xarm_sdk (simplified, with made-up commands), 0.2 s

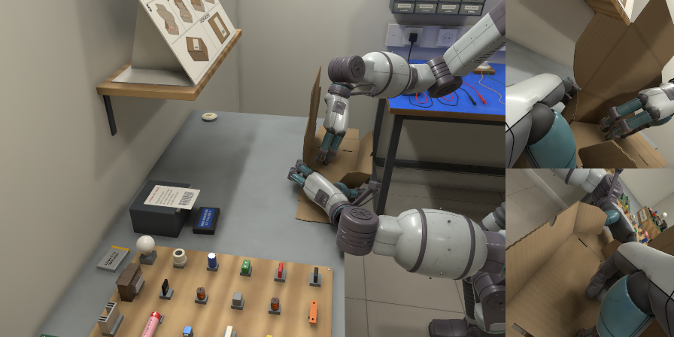R 593 -49 824, 24 2 -97, 5 100 3, 51, tips 20 22 153, 28 92 154, 6 94 154. L 577 88 829, -22 -92 -32, -94 28 -17, 119, tips 20 34 140, 31 -151 140, 6 -150 141. Base. Camera 625 1035 1467, 14 -82 -55, -99 -17 -1
right.set_servo_cartesian([593.0, -49.1, 824.2, 178.3, 14.0, 176.9])
right.set_gripper_position(362)
right.move_thumb(19.6, 21.9, 153.0)
right.move_index(28.2, 92.3, 154.3)
right.move_middle(5.7, 93.7, 154.1)
left.set_servo_cartesian([576.9, 88.1, 829.1, -152.7, -68.6, -132.4])
left.set_gripper_position(850)
left.move_thumb(20.2, 34.1, 139.9)
left.move_index(30.7, -150.9, 139.7)
left.move_middle(5.6, -150.0, 140.9)
base.move(0.0, 0.0, 0.0)

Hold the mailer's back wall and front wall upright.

right.set_servo_cartesian([592.1, -49.3, 809.5, 177.8, 13.4, 177.3])
right.move_thumb(21.6, 22.4, 153.4)
right.move_index(29.8, 93.1, 154.4)
right.move_middle(5.7, 93.8, 154.1)
left.set_servo_cartesian([573.0, 79.2, 824.3, -151.6, -65.7, -128.5])
left.move_thumb(20.6, 34.0, 139.9)
left.move_index(30.7, -148.9, 140.7)
left.move_middle(5.7, -149.9, 140.5)
